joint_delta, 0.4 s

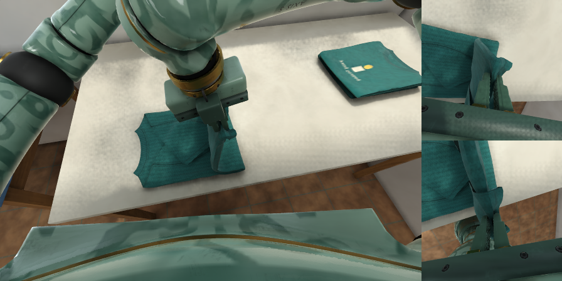R joints 114 9 -90 116 150 -124 142, 328 -30 1035, 3 -26 -97, 14 -96 26, 8. L joints 84 11 -56 87 122 -131 -57, 519 -2 1036, 5 -26 -96, 13 -96 26, 8. Torso joints 295. Base. Camera 147 -3 1311, 46 -2 -89, -5 -100 0

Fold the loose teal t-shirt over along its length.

R566568491533564484468498 L540431511425492511495497 B500500500
